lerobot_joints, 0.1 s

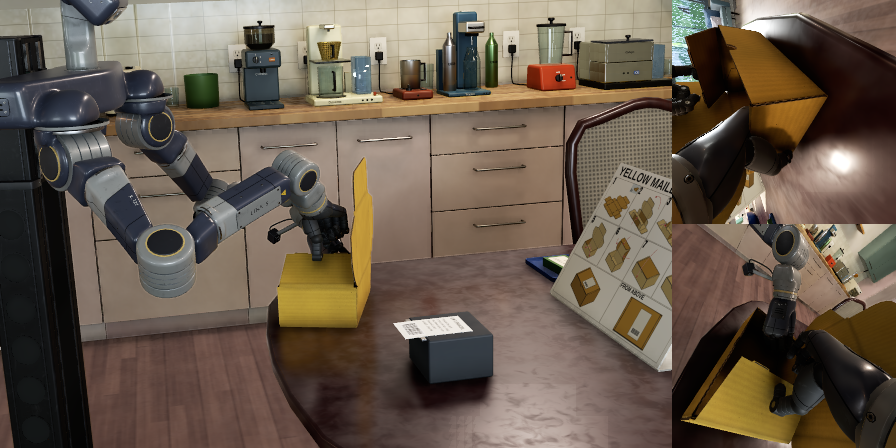R joints 37 63 -72 92 83 -67 -38, 494 -31 870, 14 10 -99, 14 98 12, 27, tips 16 18 106, 16 76 107, 6 44 74, -9 40 66, -21 39 60. L joints 54 44 -85 99 50 -54 -72, 530 110 771, 66 11 -74, 3 99 17, 5, tips 13 -38 123, 20 -58 124, 4 -58 124, -12 -58 120, -28 -59 109. Torso joints 485. Base. Camera 702 -1775 1368, -10 97 -24, 99 9 -4
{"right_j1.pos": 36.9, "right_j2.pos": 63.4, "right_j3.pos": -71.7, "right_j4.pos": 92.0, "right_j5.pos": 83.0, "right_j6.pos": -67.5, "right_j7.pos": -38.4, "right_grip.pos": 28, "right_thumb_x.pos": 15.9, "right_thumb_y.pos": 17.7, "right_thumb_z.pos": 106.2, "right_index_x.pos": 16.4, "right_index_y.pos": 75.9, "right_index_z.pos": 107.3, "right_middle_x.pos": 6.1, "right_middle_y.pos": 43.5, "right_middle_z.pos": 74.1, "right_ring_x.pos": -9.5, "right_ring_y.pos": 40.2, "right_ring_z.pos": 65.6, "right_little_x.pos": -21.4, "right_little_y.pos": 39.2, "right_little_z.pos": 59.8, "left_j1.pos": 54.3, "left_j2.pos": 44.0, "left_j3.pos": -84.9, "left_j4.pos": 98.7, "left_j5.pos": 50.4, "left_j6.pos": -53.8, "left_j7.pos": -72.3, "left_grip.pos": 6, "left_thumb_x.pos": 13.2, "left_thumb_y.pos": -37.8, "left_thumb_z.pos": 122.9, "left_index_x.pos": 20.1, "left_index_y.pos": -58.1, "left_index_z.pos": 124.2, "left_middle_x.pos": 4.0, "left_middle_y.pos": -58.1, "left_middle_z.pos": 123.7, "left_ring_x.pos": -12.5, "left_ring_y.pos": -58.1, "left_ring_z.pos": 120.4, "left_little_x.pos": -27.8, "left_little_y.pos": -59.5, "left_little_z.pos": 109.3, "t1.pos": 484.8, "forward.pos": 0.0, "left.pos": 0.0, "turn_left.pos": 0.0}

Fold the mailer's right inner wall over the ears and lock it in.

{"right_j1.pos": 39.9, "right_j2.pos": 64.1, "right_j3.pos": -70.8, "right_j4.pos": 92.9, "right_j5.pos": 85.3, "right_j6.pos": -69.2, "right_j7.pos": -40.2, "right_grip.pos": 28, "right_thumb_x.pos": 16.1, "right_thumb_y.pos": 17.4, "right_thumb_z.pos": 106.4, "right_index_x.pos": 16.2, "right_index_y.pos": 76.4, "right_index_z.pos": 107.6, "right_middle_x.pos": 6.1, "right_middle_y.pos": 43.6, "right_middle_z.pos": 73.7, "right_ring_x.pos": -9.5, "right_ring_y.pos": 40.4, "right_ring_z.pos": 65.6, "right_little_x.pos": -21.2, "right_little_y.pos": 39.3, "right_little_z.pos": 59.5, "left_j1.pos": 55.0, "left_j2.pos": 42.8, "left_j3.pos": -86.1, "left_j4.pos": 98.1, "left_j5.pos": 48.6, "left_j6.pos": -52.3, "left_j7.pos": -73.0, "left_grip.pos": 0, "left_thumb_x.pos": 16.7, "left_thumb_y.pos": -52.9, "left_thumb_z.pos": 117.3, "left_index_x.pos": 20.0, "left_index_y.pos": -51.4, "left_index_z.pos": 122.1, "left_middle_x.pos": 4.0, "left_middle_y.pos": -56.7, "left_middle_z.pos": 123.0, "left_ring_x.pos": -12.5, "left_ring_y.pos": -58.0, "left_ring_z.pos": 120.5, "left_little_x.pos": -27.7, "left_little_y.pos": -59.4, "left_little_z.pos": 109.3, "t1.pos": 484.6, "forward.pos": 0.0, "left.pos": 0.1, "turn_left.pos": 0.0}
